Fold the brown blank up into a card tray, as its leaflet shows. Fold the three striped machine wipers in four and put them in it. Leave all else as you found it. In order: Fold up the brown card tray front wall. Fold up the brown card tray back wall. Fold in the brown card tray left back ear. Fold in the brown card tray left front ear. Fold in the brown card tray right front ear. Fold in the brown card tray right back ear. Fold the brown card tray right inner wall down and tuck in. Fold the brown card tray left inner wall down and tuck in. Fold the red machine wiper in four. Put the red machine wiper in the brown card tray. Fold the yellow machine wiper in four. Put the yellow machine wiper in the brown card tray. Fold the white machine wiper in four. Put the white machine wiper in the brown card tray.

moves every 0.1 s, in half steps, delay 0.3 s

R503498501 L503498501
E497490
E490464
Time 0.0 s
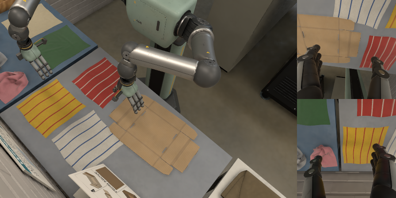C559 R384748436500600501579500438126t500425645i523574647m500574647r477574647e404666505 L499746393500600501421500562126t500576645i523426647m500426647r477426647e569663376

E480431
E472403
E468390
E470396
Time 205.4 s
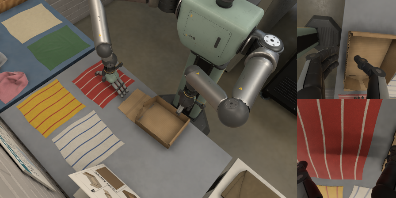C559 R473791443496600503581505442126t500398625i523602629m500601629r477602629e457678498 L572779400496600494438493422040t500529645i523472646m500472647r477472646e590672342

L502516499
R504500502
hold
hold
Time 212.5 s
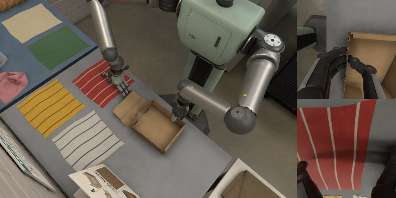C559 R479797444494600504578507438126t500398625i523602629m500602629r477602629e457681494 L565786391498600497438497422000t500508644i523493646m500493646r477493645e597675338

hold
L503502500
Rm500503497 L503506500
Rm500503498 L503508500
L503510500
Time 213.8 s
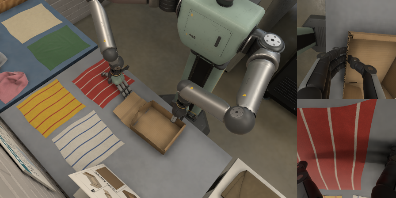C559 R479797444494600504578507438126t500398625i523602629m500602629r477602629e457681494 L565787391498600497438496422000t500508644i523493645m500494646r477493645e597676338

R506482495
R509478495m500504497
R511478494
R512478493m500503497
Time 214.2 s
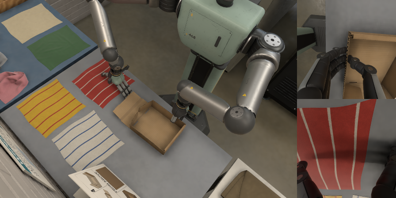C559 R479797444494600504578507438126t500398625i523602629m500601629r477602629e457681494 L565787391498600497438496422000t500508644i523494645m500494646r477493645e597676338

R511476491499500498500
R514476489496500495500
R515478486495500494500
R516478485497500492500
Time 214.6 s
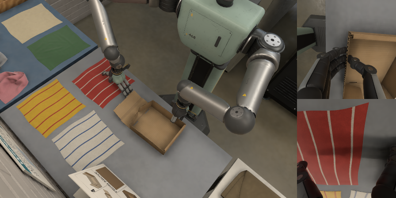C559 R481792442494600504578507438126t500398625i523602629m500603629r477602629e457679493 L565787391498600497438496422000t500508644i523494645m500494646r477493645e597676338

R516476485498500494500
R518476484
R518476484m500504496
R518474484i500501499
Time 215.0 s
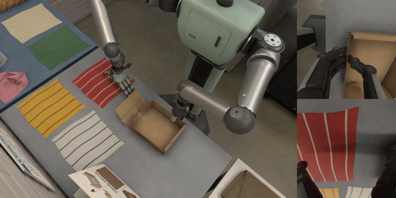C559 R484788440499600501578501438126t500398625i523602629m500602629r477602629e457678495 L565787391498600497438496422000t500508644i523493645m500494646r477493645e597676338

R520474484e495484481
R522476483
R521476481i500503497
R521476481r500501499
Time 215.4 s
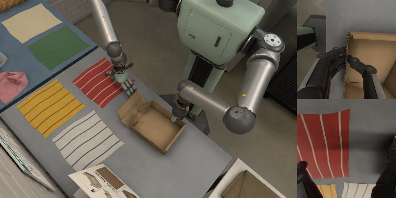C559 R487783437500600501578501438126t500398625i523601630m500601629r477602629e456676492 L565787391498600497438496421000t500508644i523493646m500494646r477494645e597676338

R522478483i500504497m500506495
R522480480i500504497
R522482480i500504497m500505495 L503508500
R522484483i500499500
